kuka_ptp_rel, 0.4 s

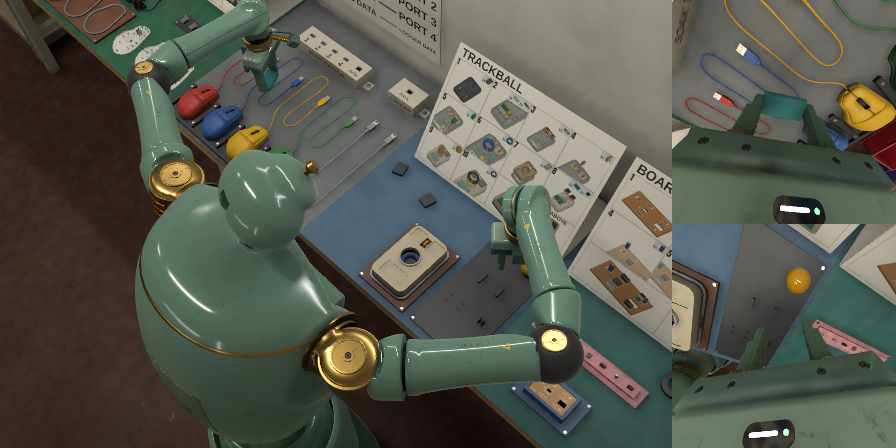R joints 109 48 -100 102 -119 102 -19, 518 -239 117, 1 -1 -100, 66 -75 1, 48. L joints 93 72 -85 75 120 -102 -28, 510 543 76, 1 1 -100, -89 -45 -1, 55. Torso joints 247. Base. Camera -178 -669 1551, 30 45 -84, 74 -67 -9

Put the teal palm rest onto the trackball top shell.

R: PTP_REL {A1 0.28, A2 0.07, A3 0.06, A4 0.17, A5 0.03, A6 0.22, A7 -0.01}
L: PTP_REL {A1 3.54, A2 2.04, A3 -4.86, A4 21.19, A5 -1.03, A6 1.19, A7 28.73}
L: GRIP(44.8)
SET_torso({t1 -1.5})
